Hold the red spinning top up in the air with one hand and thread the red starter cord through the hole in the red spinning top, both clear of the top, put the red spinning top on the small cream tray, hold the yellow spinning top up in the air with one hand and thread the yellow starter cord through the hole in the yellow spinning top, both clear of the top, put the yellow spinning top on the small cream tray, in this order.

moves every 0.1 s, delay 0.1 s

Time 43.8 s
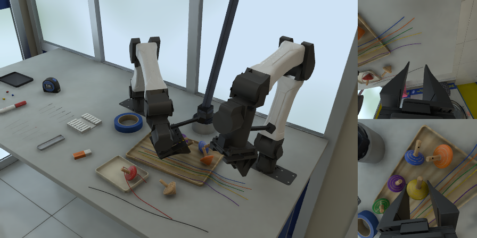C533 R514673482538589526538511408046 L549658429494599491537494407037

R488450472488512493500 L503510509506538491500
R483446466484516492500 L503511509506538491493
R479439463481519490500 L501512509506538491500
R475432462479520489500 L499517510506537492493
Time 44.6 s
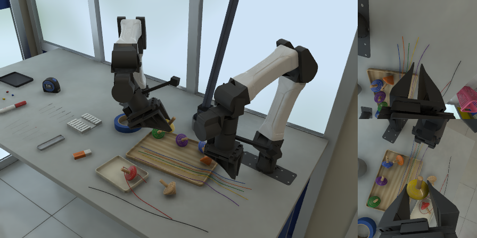C533 R498635458555580475497472404046 L548670435508600503444507417016

R478444494485510493500 L502526507
R486463497490505496500 L502516505
L502509503
R498486500
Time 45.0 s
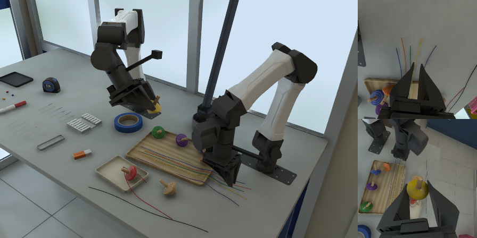C533 R489617454556569454481457412046 L548679438509600503441507420016

hold
hold
L501509501500501499497
L502515501499503500496
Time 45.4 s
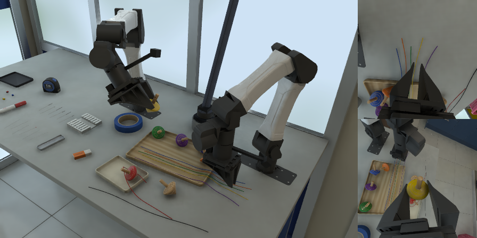C533 R489617454556569454481456412046 L548680438509600503441507420016

L502517502
L502515501
L500512500
L501510500
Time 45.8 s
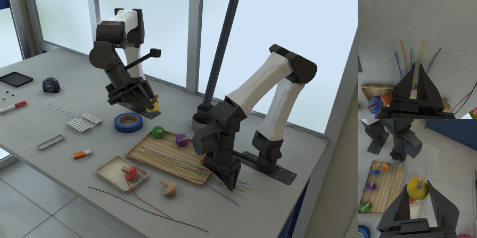C533 R489617454556569454481456412046 L548685439509600502439507421012

L501507500
hold
hold
L502505500500501499488
hold
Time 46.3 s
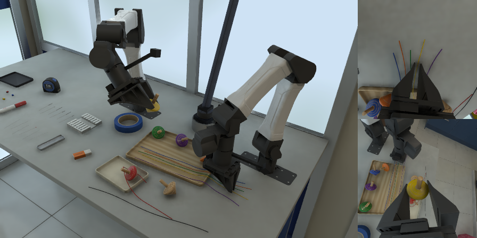C533 R489617454556569454481456412046 L548686439508600502439507421012

hold
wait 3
L500501500
L499495499499501501500
L497488499
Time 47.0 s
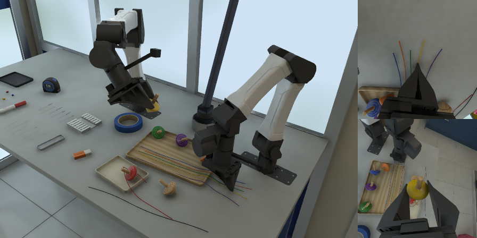C533 R489617454556569454481456412046 L548686439508600502439507421000

L495481499498500501500
L493474501
L490466504
L489465505498500501500
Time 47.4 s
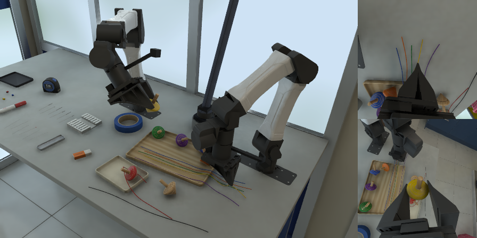C533 R489617454556569454481456412046 L547679439508600502439506421000

L491472505
L495482504
L498489501
hold
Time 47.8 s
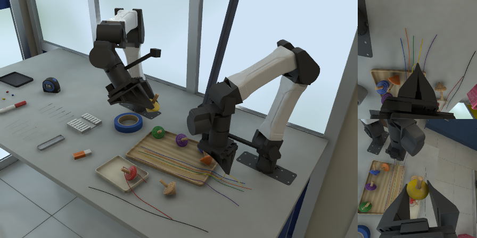C533 R489617454556569454481456412046 L544671441508600501439506421000

hold
hold
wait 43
R500490498493498500500 L491500500499501506500
R501490495487496502500 L480504500499502512500
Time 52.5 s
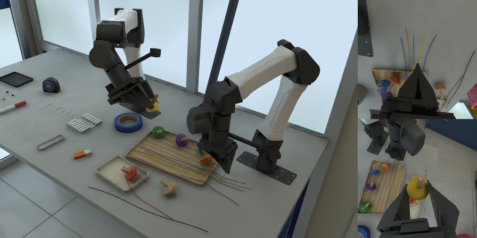C533 R488616454556569453481456412046 L544671441507600501439505421000

R502485489478493504500 L463506497498504522500
R503480486471491506500 L450505495497505529500
R504474484465489508500 L440498493495507534500
R505470486463489509500 L437489492494508535500
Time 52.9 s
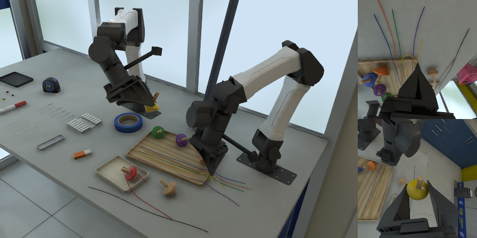C533 R489612448557557440492431428046 L528672439476597497437483424000

R505468490462489510500 L438477493493509536500
R505466494461490511500 L441467494493510536500
R506466498462490512500 L447458498492510536500
R507466500462491513500 L452451501491511536500
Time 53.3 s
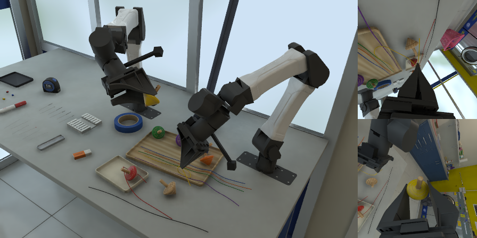C533 R490602443559531426510406468046 L505663436434575494446448434000

R508467503462491513500 L460445503490510536500
R508468507462492514500 L467440507490511535500
R509468511462493514500 L477436511489512535500
R510468514462494515500 L486433514488513534500
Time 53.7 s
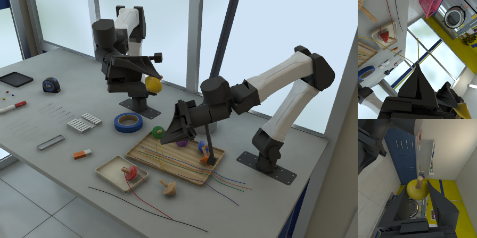C533 R491591442563505423528405516046 L490641436407536497471420447000

R510468516462494515500 L496433519488513533500
R509469518462495516500 L504436521488512532500
R509471521462496516500 L515440524486512531500
R510472523462497515500 L524445526485512529500
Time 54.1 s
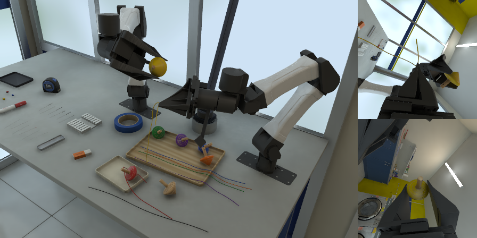C533 R494581446569482430542431559046 L488615444401492511503407463000

R511473525462498515500 L533450529483512527500
R511474525462499515500 L537456531482511526500
R510475527462500515500 L539462534480510524500
R509476528461501514500 L537466535479509523500
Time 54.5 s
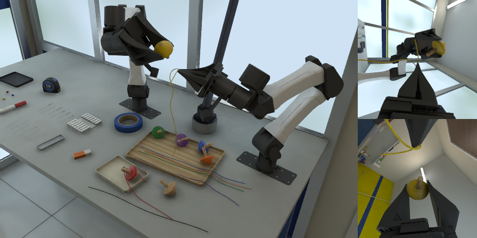C533 R497572453575464444550476583046 L500595455413461531534408481000

R509478530463501513500 L521466533481507519500
R509480530465502512500 L503468529486505513500
R508484526472502509500 L489474522491503507500
R506489520480501506500 L485481513495501503500
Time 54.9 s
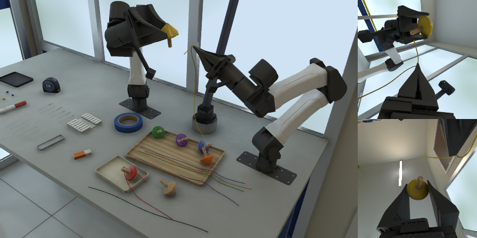C533 R500565462580454461553523582046 L506583467427452548553415497000

R504494513489500504500 L488490505
L494495501
hold
hold
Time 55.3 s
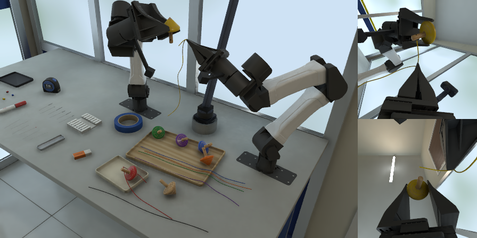C533 R500563465581453465553533578046 L503580469427453550554416499000

hold
hold
hold
hold
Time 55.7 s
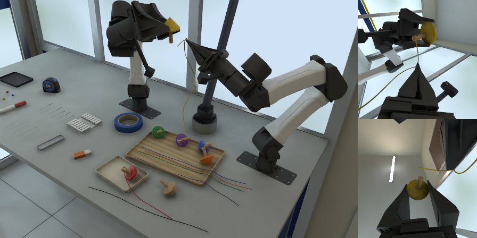C533 R500563464581453465553533578046 L503580469427453550554416499000

hold
hold
hold
hold
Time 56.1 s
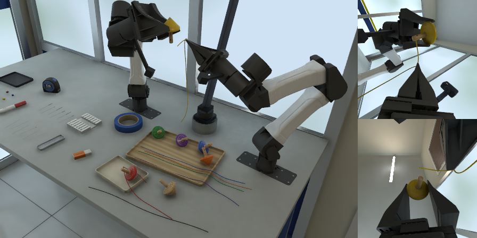C533 R500563464581453465553533578046 L503580469427453550554416499000

hold
hold
hold
hold
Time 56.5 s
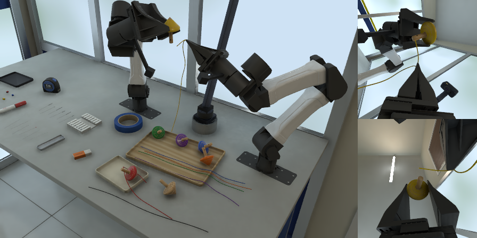C533 R500563464581453465553533578046 L503580469427453550554416499000

hold
R496497505503500497500 L501490503502498502500
R490498504510499493500 L501486506505497502500
R485498506518498488500 L498484510510495501500
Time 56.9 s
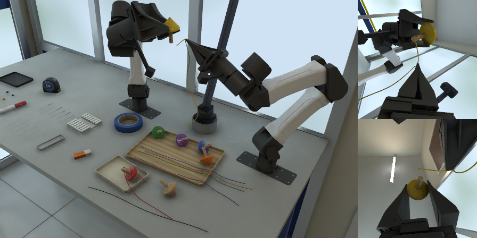C533 R499563465580453464553529579046 L502579470427452548554416498000

R479499507524497485500 L492484512514493500500
R477499508527497483500 L486488514515490497500
R478499507527497484500 L483490513515489494500
R483499507523497487500 L483490513516488493500
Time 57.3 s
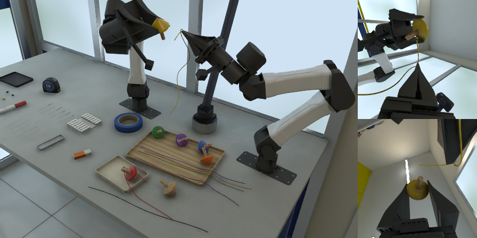C533 R492564466574452452551493586046 L499576475421447532552415488000

R487499505516498490500 L485486513516487494500
R493500504509500494500 L488482514518487496500
L489480514519488498500
L492483513517491500500
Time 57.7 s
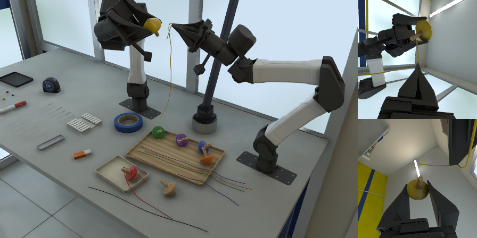C533 R488564468570455445547472584046 L493571480414450507548415476000

L494488510513495501500
L498490505508497502500
hold
hold
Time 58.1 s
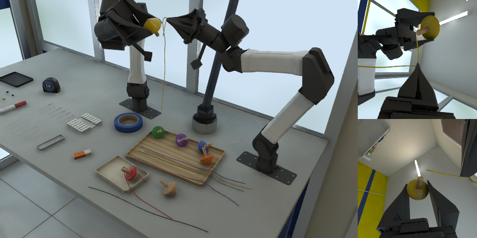C533 R488564468570455445547472584046 L490569484413452495547418469000

hold
L504491499503500504500
hold
hold
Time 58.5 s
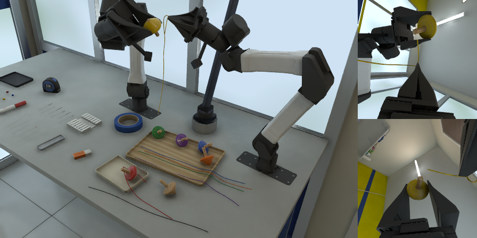C533 R488564468570455445547472584046 L491569484413451495548419468000

hold
hold
hold
hold
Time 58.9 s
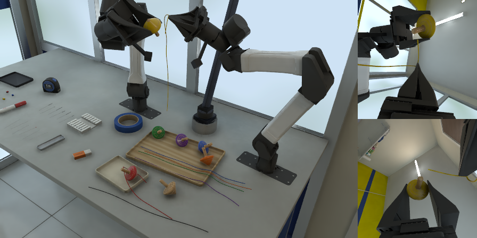C533 R488564468570455445547472584046 L491569484413450495549419468000

hold
hold
hold
L495490502501502502500
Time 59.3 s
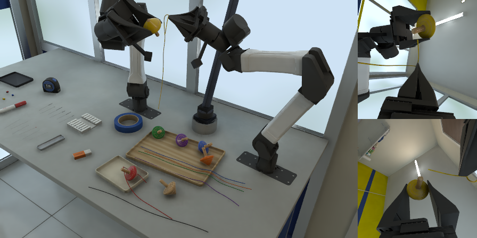C533 R488564468570455445547472584046 L491569484413450495549419468000

L490486504500503503500
L488487502499503502500
L489492497
L492495497500501500500
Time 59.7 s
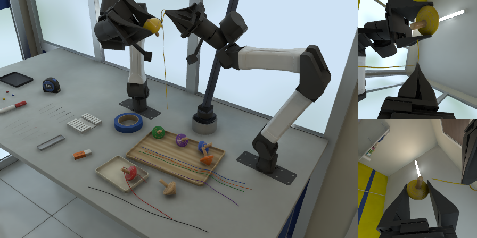C533 R488564468570455445547472584046 L488565484414448497550420467000

L495497499
hold
hold
hold
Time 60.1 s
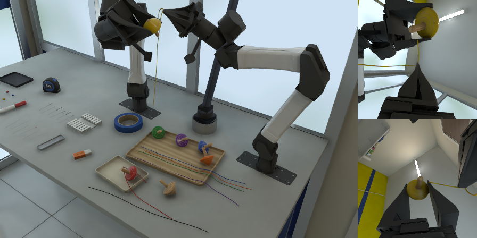C533 R488564468570455445547472584046 L487565483415448497550420467000

hold
hold
hold
hold
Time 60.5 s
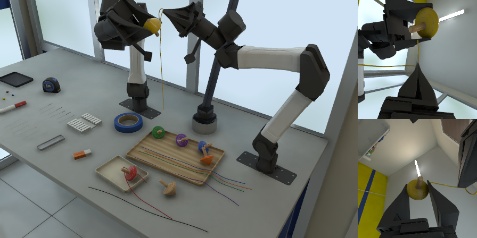C533 R488564468570455445547472584046 L487565483415448497550420467000

hold
hold
hold
hold
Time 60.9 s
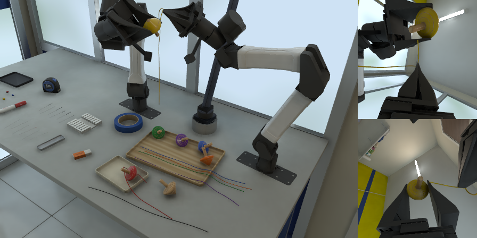C533 R488564468570455445547472584046 L487565483415448497550420467000

hold
R500491509496501500500 L499497505499503501500
R501485514492500500500 L500495508498504502500
R500486513492501500500 L500496506498504501500
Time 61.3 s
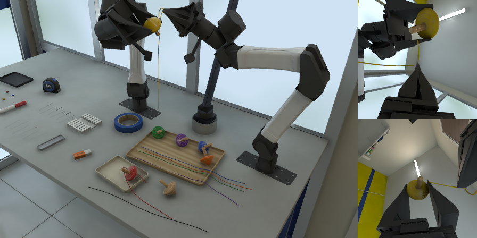C533 R489563469571454446547474584046 L487564484415448499550420466000

R500491509 L500496503499502501500
hold
R499496504498501500500
hold
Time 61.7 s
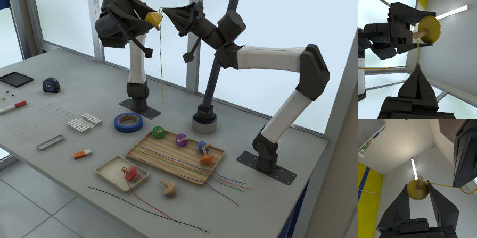C533 R489561471571452448547477585046 L487564485415447501549420466000

hold
hold
hold
hold
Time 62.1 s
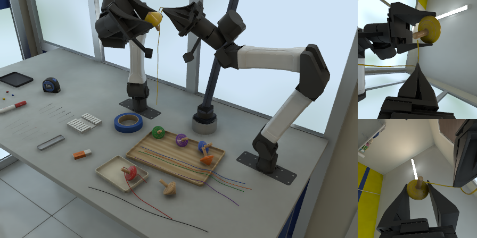C533 R489561471571452448547477585046 L487564485415447501549420466000

hold
hold
hold
R499499501504499497500 L501497500499500501500
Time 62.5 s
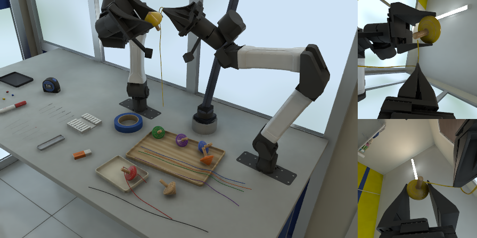C533 R489561471571452448547477585047 L487564485415447501549420466000

R499502499509497495500
L501497500499500501500
R499500500503500498500
hold
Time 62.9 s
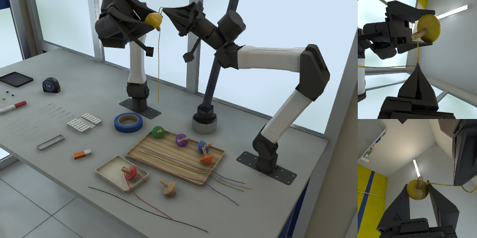C533 R489562471570453447544469585047 L487564485415447501550420467000

hold
hold
hold
hold
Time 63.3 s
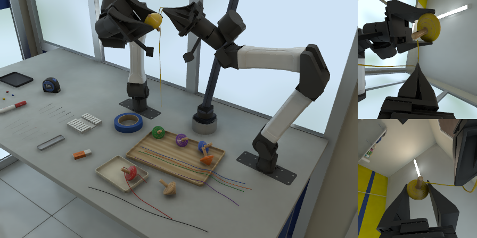C533 R489562471570453446544469584047 L487564485415447501550420467000

hold
hold
hold
hold
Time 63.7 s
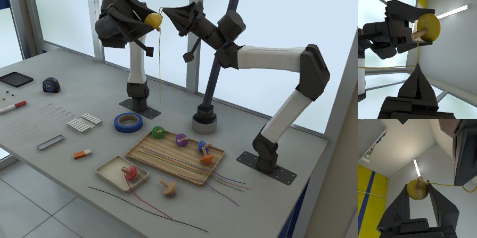C533 R489562471570453446544469584047 L487564485415447501550420467000

hold
R499496503499500499500
R499494506
R500494508498501500500
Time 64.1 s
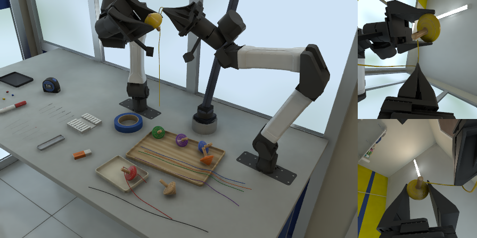C533 R489561471570453447543469585047 L487564485415447501550420467000

R500494508
R500494507498501500500
R500495506498500500500
hold
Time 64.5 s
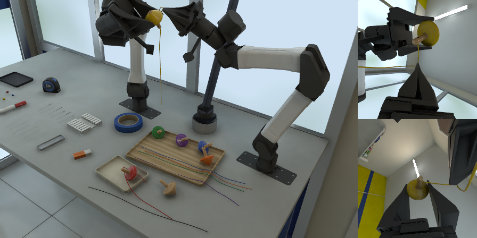C533 R489560472571453447544470585047 L487564485415447501550420467000

hold
hold
hold
hold
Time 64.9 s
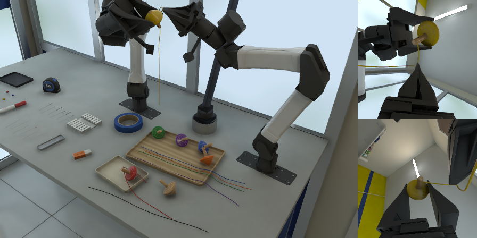C533 R489560473571452447543470585047 L487564485415447501550420467000

hold
L500497496502499500500
L500497492505498500500
L499498489508497500500
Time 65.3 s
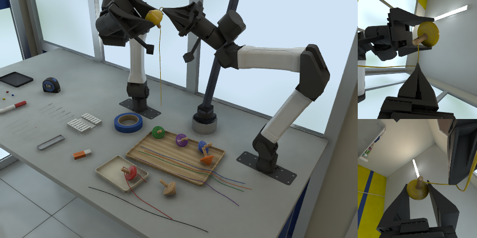C533 R489560473571452447543470585047 L486564485415448500549420466000

L498500486509496499500
L498502485511496498500
L498503485512496498500
L497505485511496498500
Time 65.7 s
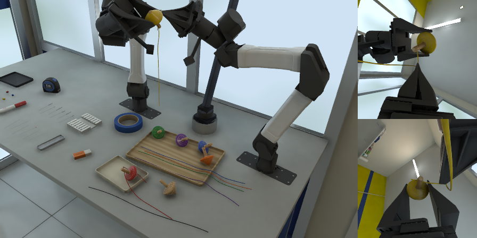C533 R489560473571452447543470585047 L486565480414450491549423459000

L497506485510496497500
L497505488509496497500
L498503491507497498500
hold
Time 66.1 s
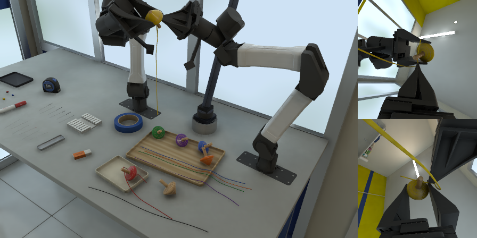C533 R489560473571452447543470585047 L485568476413454481549427451000

hold
hold
hold
hold
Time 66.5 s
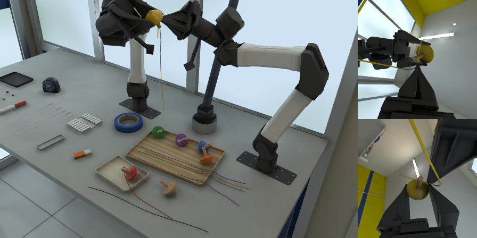C533 R489560473571452447543470585047 L485568476413455481549428451000

hold
hold
L499499497501498500510
L499499497501498500509
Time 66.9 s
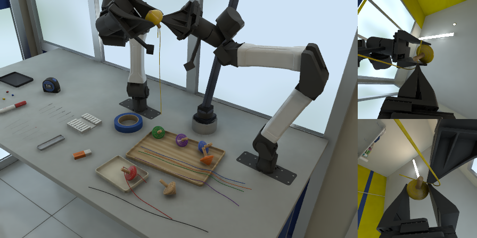C533 R489560473571452447543470585047 L485568476413455481549428451000

L500498497501499500500
hold
hold
hold
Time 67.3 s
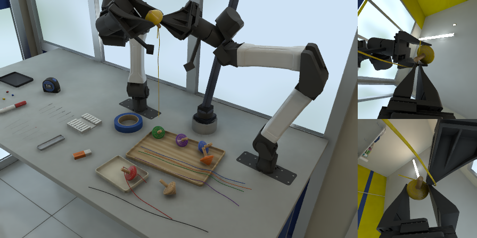C533 R489560473571452447543470585047 L485568476413455480548428451008

L502497497
L506498496501499502500
L512499495501499503504
L515506491499499504500
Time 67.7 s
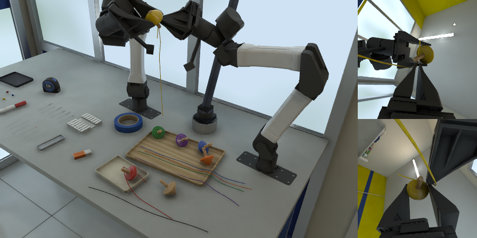C533 R489560473571452447543470585047 L486568476413454480549428450008

L511515488496499506512
L498522486492500508500
L487524481490499509500
L483511484494499507500
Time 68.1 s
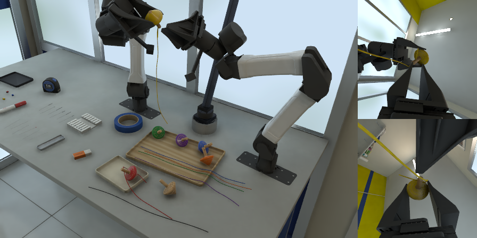C533 R489560473571452447543470585047 L487574471418446483555430455022

L484497491
L487491497
L490491498
L493496499
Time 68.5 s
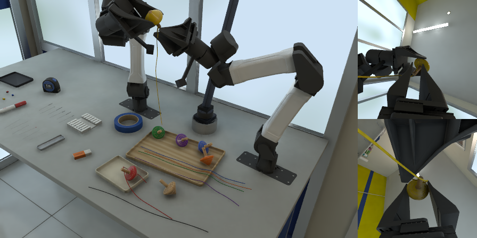C533 R489560473570452447543470585047 L482574467420442484559431458022

hold
hold
hold
hold
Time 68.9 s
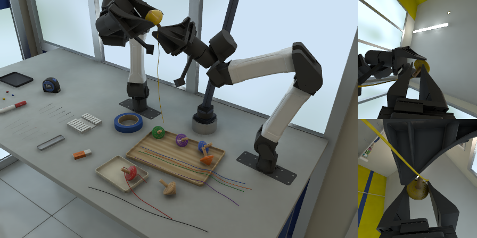C533 R489560473571452447543470585047 L482574467420442484559431458022

L497498501500501500478
hold
hold
hold
